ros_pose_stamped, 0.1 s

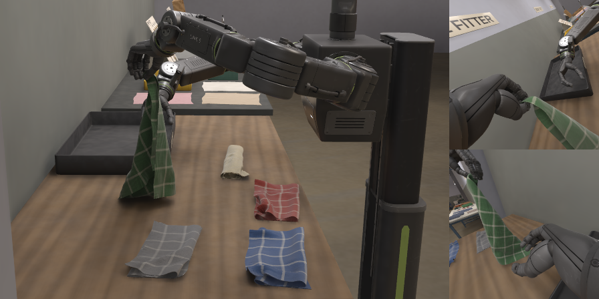R 502 -136 171, -40 69 -60, 86 51 1, 34, tips 13 16 104, 17 63 105, 3 63 105, -11 63 103, -23 65 92. L 522 77 331, 24 -32 -92, -56 72 -40, 0, tips 13 -39 101, 18 -47 105, 3 -47 104, -11 -43 102, -24 -45 92. Base. Camera 380 1544 570, -3 -96 -27, -100 3 1
right_pose: {position: {x: 0.5020, y: -0.1357, z: 0.1710}, orientation: {x: -0.439, y: -0.780, z: -0.226, w: 0.384}}
right_gripper: {position: 0.0345}
right_thumb: {thumb_x: 0.0126, thumb_y: 0.0158, thumb_z: 0.1044}
right_index: {index_x: 0.0175, index_y: 0.0627, index_z: 0.1052}
right_middle: {middle_x: 0.0032, middle_y: 0.0631, middle_z: 0.1051}
right_ring: {ring_x: -0.0109, ring_y: 0.0632, ring_z: 0.1026}
right_little: {little_x: -0.0228, little_y: 0.0650, little_z: 0.0920}
left_pose: {position: {x: 0.5222, y: 0.0772, z: 0.3307}, orientation: {x: -0.318, y: 0.926, z: -0.192, w: 0.063}}
left_gripper: {position: 0.0000}
left_thumb: {thumb_x: 0.0131, thumb_y: -0.0388, thumb_z: 0.1011}
left_index: {index_x: 0.0176, index_y: -0.0472, index_z: 0.1047}
left_middle: {middle_x: 0.0034, middle_y: -0.0466, middle_z: 0.1041}
left_ring: {ring_x: -0.0107, ring_y: -0.0428, ring_z: 0.1023}
left_little: {little_x: -0.0236, little_y: -0.0452, little_z: 0.0916}
base: {forward: 0.0000, left: 0.0000, turn_left: 0.000}

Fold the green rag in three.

right_pose: {position: {x: 0.4984, y: -0.1365, z: 0.1721}, orientation: {x: -0.439, y: -0.770, z: -0.232, w: 0.400}}
right_gripper: {position: 0.0347}
right_thumb: {thumb_x: 0.0126, thumb_y: 0.0164, thumb_z: 0.1044}
right_index: {index_x: 0.0174, index_y: 0.0623, index_z: 0.1051}
right_middle: {middle_x: 0.0032, middle_y: 0.0627, middle_z: 0.1051}
right_ring: {ring_x: -0.0109, ring_y: 0.0633, ring_z: 0.1025}
right_little: {little_x: -0.0229, little_y: 0.0648, little_z: 0.0920}
left_pose: {position: {x: 0.5163, y: 0.0768, z: 0.3377}, orientation: {x: -0.300, y: 0.929, z: -0.206, w: 0.066}}
left_thumb: {thumb_x: 0.0150, thumb_y: -0.0492, thumb_z: 0.0964}
left_index: {index_x: 0.0172, index_y: -0.0378, index_z: 0.1008}
left_middle: {middle_x: 0.0036, middle_y: -0.0433, middle_z: 0.1026}
left_ring: {ring_x: -0.0107, ring_y: -0.0427, ring_z: 0.1023}
left_little: {little_x: -0.0235, little_y: -0.0456, little_z: 0.0916}
